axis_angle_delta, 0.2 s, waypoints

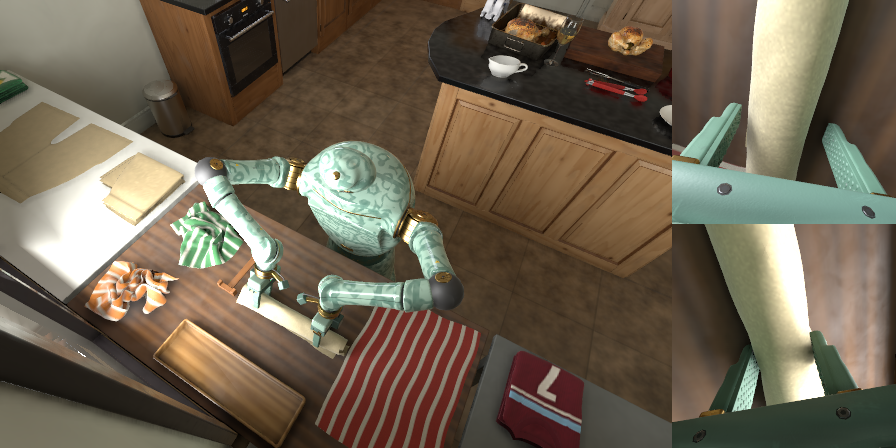R 558 -113 834, 38 1 -93, 93 -1 38, 47. L 554 120 837, 26 0 -97, -97 3 -26, 76. Base. Camera 857 311 1920, -51 -27 -81, -49 87 2

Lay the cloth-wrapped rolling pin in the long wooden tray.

right position: 0.0 0.0 0.0; rotation: -0.57 -0.50 0.65 0.3; gripper: 3.8
left position: 0.3 0.0 -0.7; rotation: -0.04 -1.00 0.01 6.5; gripper: 6.0
base: -0.1 0.0 0.0
